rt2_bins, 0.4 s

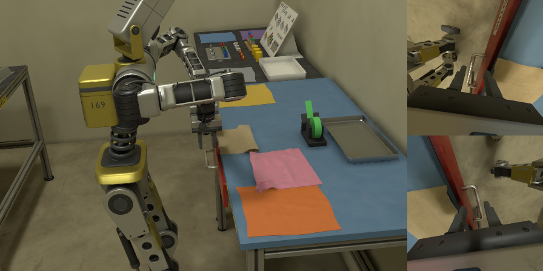R 279 101 893, 0 12 -99, -100 0 0, 40. L 279 208 893, 0 -12 -99, 100 0 0, 40. Base. Camera 198 -1478 1713, 4 90 -44, 100 -7 -6

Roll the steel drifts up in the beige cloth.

0 126 128 128 128 128 128 163 127 128 128 128 128 128 162 128 128 128
